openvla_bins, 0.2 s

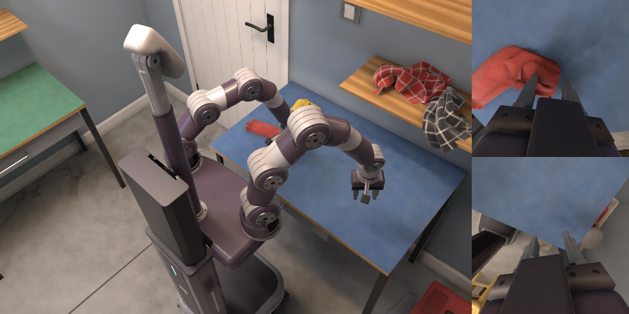R 428 125 1309, 18 55 81, 98 -3 -20, 50. L 228 -31 1681, 14 50 86, 24 82 -52, 50. Base. Camera 2066, -9 -64 -76

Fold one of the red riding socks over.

128 128 128 128 128 128 135 128 129 129 127 127 127 137 128 128 128
